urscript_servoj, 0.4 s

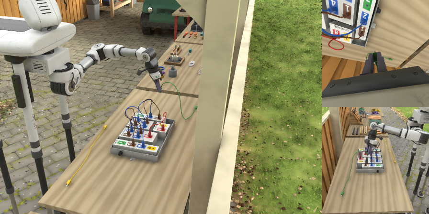R joints -87 101 79 106 89 88 127, 688 293 228, 23 15 -96, -55 83 0, 12. Torso joints 683. Base. Camera 1152 -1315 1026, -24 84 -48, 96 28 2
servoj([-1.5238, 1.7649, 1.3814, 1.8429, 1.5533, 1.5320, 2.2146])
rq_move(228)
set_torso([0.683])
set_base([0.000, 0.000, 0.0000])

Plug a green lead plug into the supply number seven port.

servoj([-1.7710, 1.6610, 1.4713, 2.2699, 1.8958, 1.3336, 2.0581])
rq_move(255)
